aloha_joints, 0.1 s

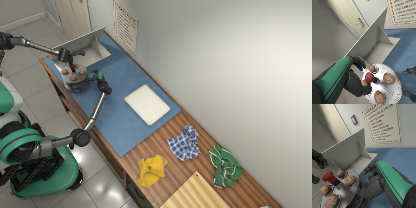R joints 68 14 -37 69 91 -64 23, 606 67 155, -41 78 -47, 89 46 0, 30, tips 15 16 125, 15 78 126, 6 43 74, -10 40 66, -22 39 59. L joints 146 22 -121 90 99 -104 120, 532 153 245, 2 3 -100, -37 -93 -4, 56, tips 15 -12 124, 24 -82 126, 6 -83 125, -10 -40 66, -21 -39 60. Torso joints 206. Base. Camera 226 -820 1354, 42 31 -85, 74 -65 13
[2.556, 0.380, -2.104, 1.567, 1.730, -1.811, 2.087, 0.58, 0.015, -0.012, 0.124, 0.024, -0.082, 0.126, 0.006, -0.083, 0.125, -0.010, -0.040, 0.066, -0.021, -0.039, 0.060, 1.188, 0.250, -0.644, 1.206, 1.595, -1.123, 0.402, 0.31, 0.015, 0.016, 0.125, 0.015, 0.078, 0.126, 0.006, 0.043, 0.074, -0.010, 0.040, 0.066, -0.022, 0.039, 0.059, 0.206, 0.000, 0.000, 0.000]

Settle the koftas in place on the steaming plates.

[2.557, 0.381, -2.103, 1.567, 1.730, -1.811, 2.087, 0.58, 0.015, -0.012, 0.124, 0.024, -0.082, 0.126, 0.006, -0.083, 0.125, -0.010, -0.040, 0.066, -0.021, -0.039, 0.060, 1.181, 0.231, -0.677, 1.270, 1.546, -1.089, 0.473, 0.31, 0.015, 0.016, 0.125, 0.015, 0.078, 0.126, 0.006, 0.043, 0.074, -0.010, 0.040, 0.066, -0.021, 0.039, 0.059, 0.205, 0.000, 0.000, 0.000]
